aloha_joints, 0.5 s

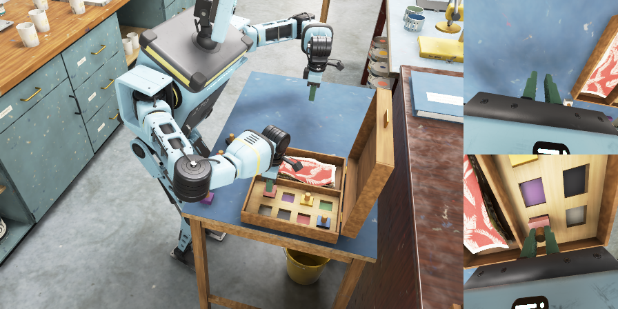R joints 113 37 -95 113 -96 84 -118, 447 -137 60, -1 0 -100, 25 -97 0, 16. L joints 116 62 -77 124 -84 100 -102, 415 277 177, 0 0 -100, 26 -97 0, 16. Torso joints 396. Base. Camera 782 -949 996, -38 63 -67, 86 51 0
[2.024, 1.079, -1.344, 2.165, -1.473, 1.745, -1.789, 0.15, 1.971, 0.642, -1.659, 1.971, -1.677, 1.472, -2.056, 0.15, 0.396, 0.000, 0.000, 0.000]

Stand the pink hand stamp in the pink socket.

[2.024, 1.079, -1.344, 2.165, -1.473, 1.745, -1.789, 0.15, 1.960, 0.641, -1.665, 1.969, -1.692, 1.463, -2.056, 0.10, 0.396, 0.000, 0.000, 0.000]
